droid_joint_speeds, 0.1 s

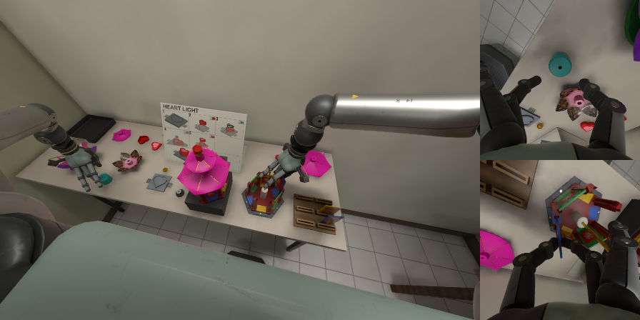R joints 102 25 -112 106 -65 9 50, 480 -73 949, -4 9 -99, -51 86 10, 0, tips 0 -9 144, 23 80 144, 0 7 146, -23 84 143. L joints 91 76 -124 49 -65 22 -75, 371 753 865, -2 -2 -100, 79 61 -3, 62, tips 0 41 145, 23 -103 129, 0 -39 147, -23 -103 129. Torso joints 780. Base. Head 13 53. Camera 126 19 1498, 58 13 -81, 22 -98 0

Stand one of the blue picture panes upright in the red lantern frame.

[-0.16, -0.08, -0.22, -0.12, 0.24, -0.14, -0.11, 1.00, 0.000, 0.000, 0.000, 0.000, 0.000, 0.000, 0.000, 0.000, 0.000, 0.000, 0.000, 0.000, 0.03, 0.02, 0.00, 0.02, -0.03, -0.02, -0.01, 0.51, 0.000, 0.000, 0.000, 0.000, 0.000, 0.000, 0.000, 0.000, 0.000, 0.000, 0.000, 0.000, -0.007, 0.000, 0.000, 0.00, 0.00, 0.00]
